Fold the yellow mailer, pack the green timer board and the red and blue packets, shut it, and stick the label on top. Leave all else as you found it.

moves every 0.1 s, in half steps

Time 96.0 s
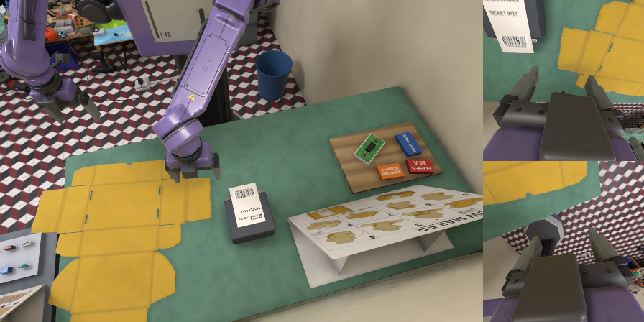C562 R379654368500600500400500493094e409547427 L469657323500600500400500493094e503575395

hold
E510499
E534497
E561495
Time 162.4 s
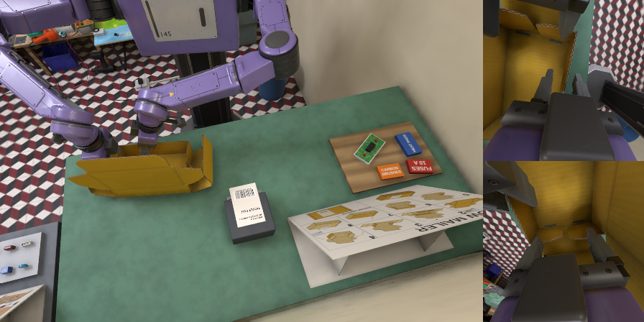C562 R402676340500600500511500401088e342598394 L420680357460591496489500599040e521612382

L504470497510488503500
R498518498504500500492 L513440495517476508504e530476506
L524426499523466511500e545470510
R498518498504500500487 L536428500527464511513e557474513
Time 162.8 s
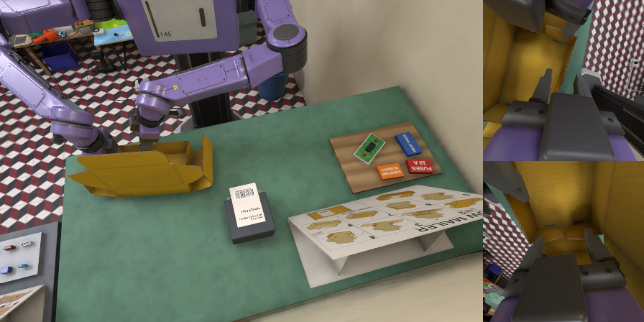C562 R402676340500600500511500401073e342599394 L423669357456590498475489596057e525608383

R500516500 L554442505527464511500e570478519
R500502498500500500500 L488522497492510497500e484508496
hold
hold
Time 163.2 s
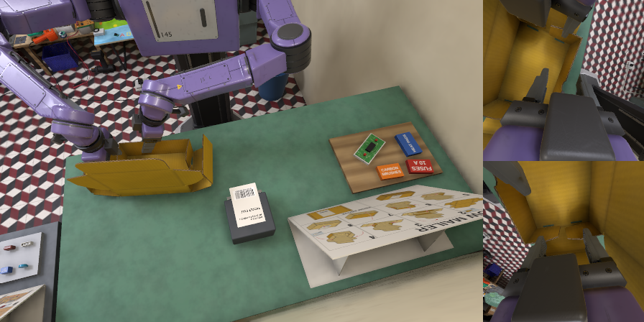C562 R402675339500600500511500401073e342598394 L423670357456590498475490596057e527608383

hold
R500506500500500500503
L502500500
hold
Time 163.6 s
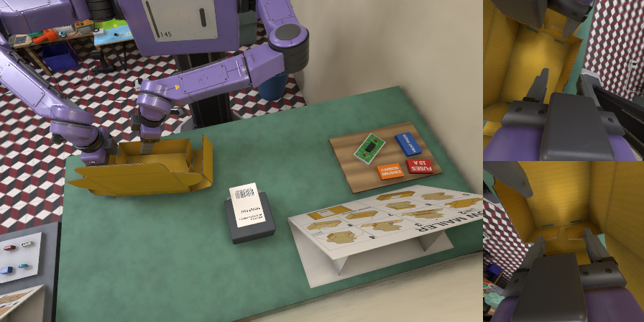C562 R402675339500600500511500401077e342598394 L423670357456590498476491597057e526608383

hold
hold
hold
R500508500502500500497 L504496500502498500505
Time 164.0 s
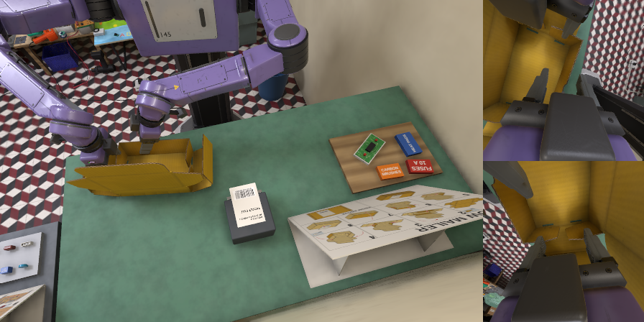C562 R402675339500600500511500401077e342598394 L422670357456590498476491597059e525608383

R500510500 L518476502510488503500
L536454502517476508508
R500512502 L558448505523468511500
R500514502 L571454509527466511508e581490526
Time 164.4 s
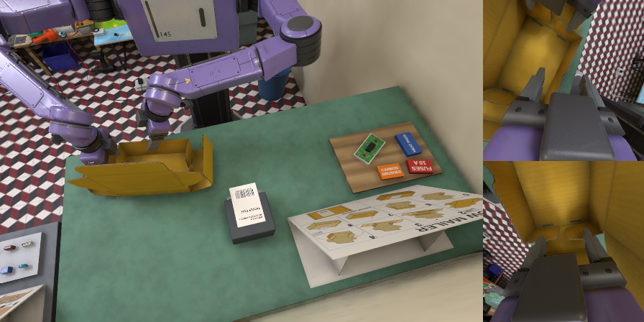C562 R402675339500600500511500401074e342598394 L429663358452588500463480591078e532605385

R500516502 L579462512527466511500
L581466512527466511509
L583470512527466511500
L583472510527464511505
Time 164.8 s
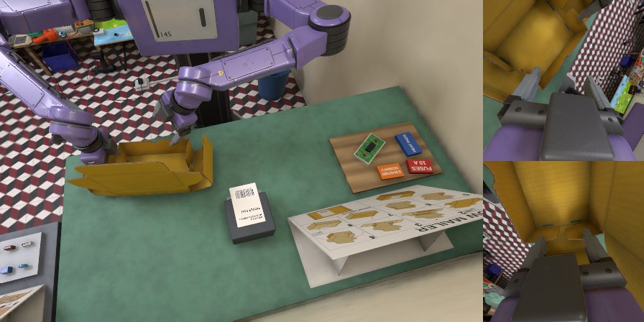C562 R402675339500600500511500401073e342598394 L442657360446584502449465578087e549603392

L582476502529464512500e578508552
L580480492527466511500e570514551
L577490477527466511500e561520548
L575500465527466511500
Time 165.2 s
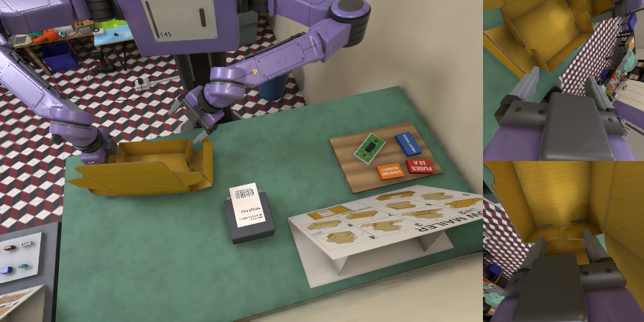C562 R402675339500600500511500401073e342598394 L459653359438579503436448556092e562605401

L574508455527464511500
L571512448527464511500
L565518445527464511500
L555526448527466511500
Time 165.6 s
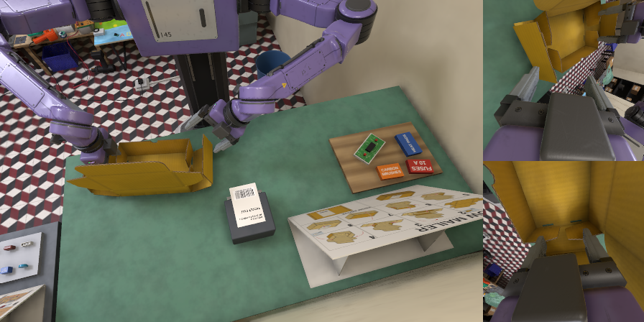C562 R402675339500600500511500401073e342598394 L470655351433574501431436534092e568608407

L531542459527466511500
L508560471525466511500
L486572480523466511500e495534491
L473580487521470509500e492536485
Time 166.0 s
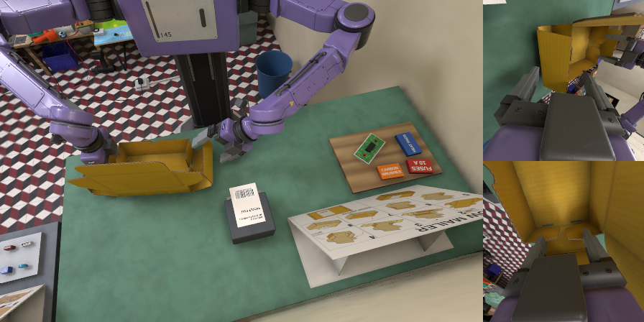C562 R402675339500600500511500401073e342598394 L473666345427568497432427505092e569612407

L459578491515478506500e482536480
L450570494508488503500e471530470
L462548495e480518479
hold
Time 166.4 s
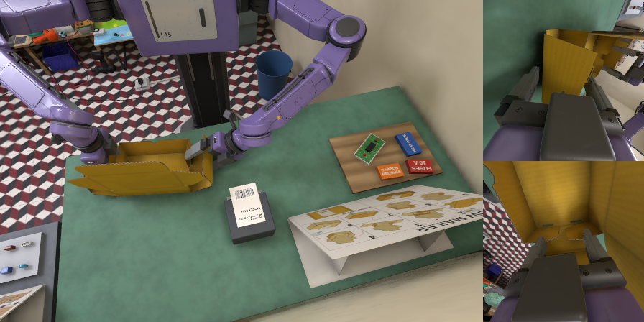C562 R402675339500600500511500401073e342598394 L466677344426567496433426496092e565618403

R500516502
hold
hold
L492506499
L488510499
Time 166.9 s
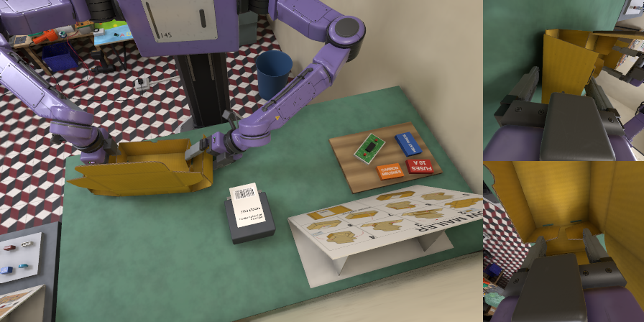C562 R402675339500600500511500401073e342599394 L465677344426567495433426497092e564618402

L486504500
L486492498
L484480498
L480476498
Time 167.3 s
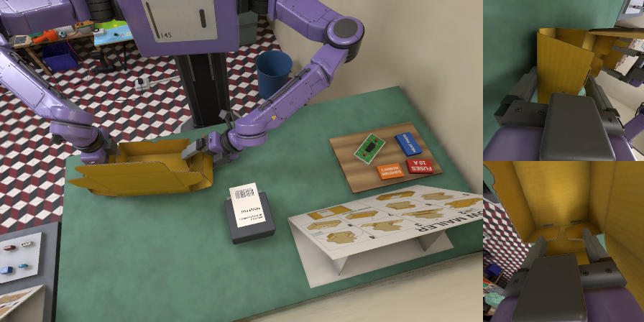C562 R402675339500600500511500401073e342599394 L463676344426567495433426497092e563617401

L476474497502500502500
L472474497500500504500
L470476494497498506500
L470480494495496507500
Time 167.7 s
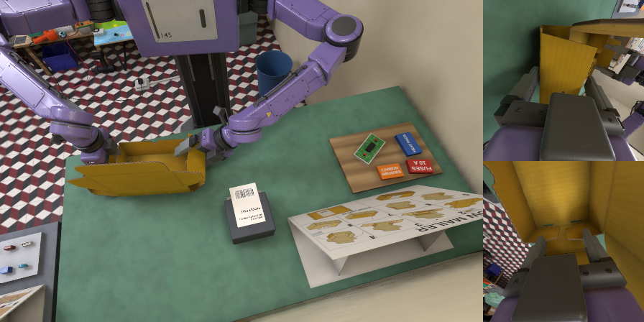C562 R402675339500600500511500401073e342599394 L458672344425566495434425497092e561615400

L471484492493492505500
L473490493493492505500
L483498494494492501500
L492510497496494498485
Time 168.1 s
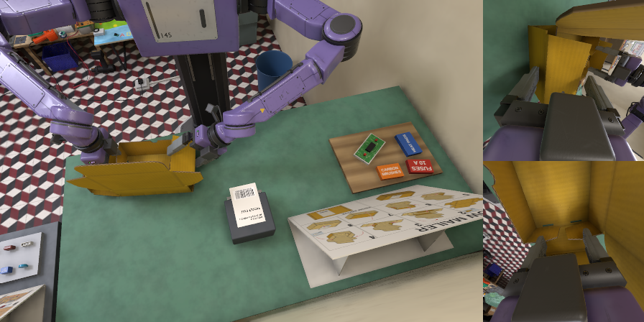C562 R402675339500600500511500401073e342599394 L454670343423563489437423497092e560613399

L500518498497496488500e491484493
L500520498496496479482
L497516496493492471500
L491512493490488465500
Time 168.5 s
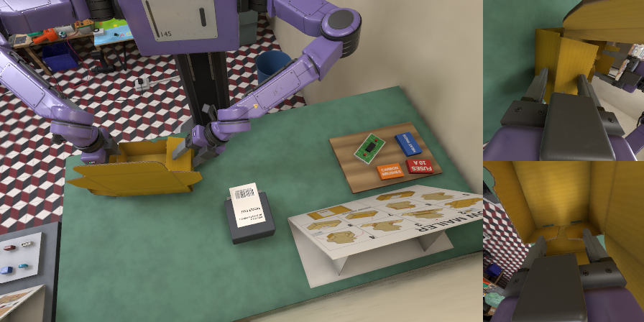C562 R402675339500600500511500401073e343598394 L454672343431571484429430497060e557608397

L489508493487486460500
L489506491485486458500e418398482
L491506491483488460500
L493506489483488460500
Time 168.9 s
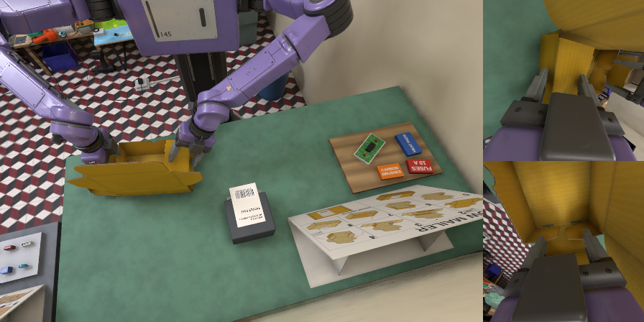C562 R402675339500600500511500401073e343598394 L452674342452583473414449496060e544590393

L495506489483490460500
L497508490481490457500
L497508490479492459500e401448504
L495506489476492463500e405460507
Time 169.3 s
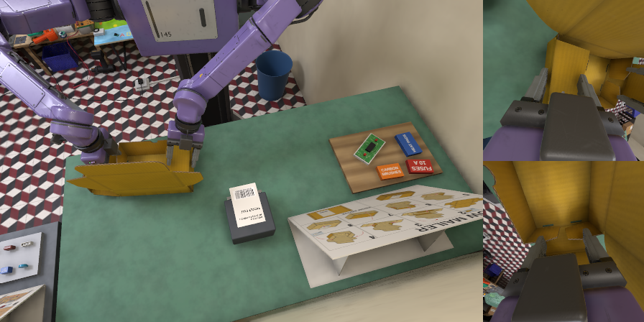C562 R402675339500600500511500401073e343598394 L452675341475589461404471495060e526578393

L495506489476494465500
L497508490478496465500
L503518492478498465500
L509528493482498470490
